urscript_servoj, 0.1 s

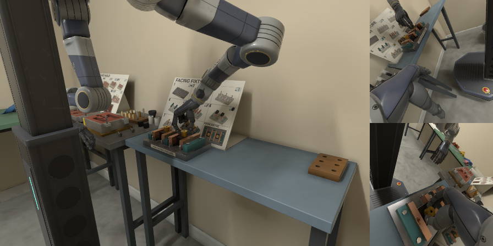R joints 33 62 -112 81 104 -54 -81, 352 -34 903, 0 -1 -100, -50 86 0, 19, tips 15 30 124, 23 63 125, 6 64 125, -9 40 61, -21 40 55. L joints 78 -13 30 93 24 -115 -151, 53 321 837, 0 0 -100, -70 71 0, 96, tips 15 12 123, 21 -106 124, 4 -106 125, -13 -107 122, -28 -104 102. Torso joints 735. Base. Camera -251 -640 1203, 68 67 -30, 69 -72 -4
servoj([0.5794, 1.0868, -1.9584, 1.4222, 1.8089, -0.9437, -1.4191]) # right
rq_move(205) # right
set_thumb([0.015, 0.030, 0.124]) # right
set_index([0.023, 0.063, 0.125]) # right
set_middle([0.006, 0.064, 0.125]) # right
set_ring([-0.009, 0.040, 0.061]) # right
set_little([-0.021, 0.040, 0.055]) # right
servoj([1.3631, -0.2209, 0.5188, 1.6229, 0.4129, -2.0088, -2.6350]) # left
rq_move(0) # left
set_thumb([0.015, 0.012, 0.123]) # left
set_index([0.021, -0.106, 0.124]) # left
set_middle([0.004, -0.106, 0.125]) # left
set_ring([-0.013, -0.107, 0.122]) # left
set_little([-0.028, -0.104, 0.102]) # left
set_torso([0.735])
set_base([0.000, 0.000, 0.0000])

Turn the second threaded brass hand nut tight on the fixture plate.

servoj([0.7077, 1.0930, -2.0664, 1.5813, 1.5992, -0.6661, -0.9639]) # right
rq_move(245) # right
set_thumb([0.018, 0.049, 0.118]) # right
set_index([0.023, 0.056, 0.123]) # right
set_middle([0.005, 0.053, 0.120]) # right
set_ring([-0.009, 0.040, 0.058]) # right
set_little([-0.021, 0.039, 0.053]) # right
servoj([1.3624, -0.2208, 0.5169, 1.6196, 0.4125, -2.0047, -2.6345]) # left
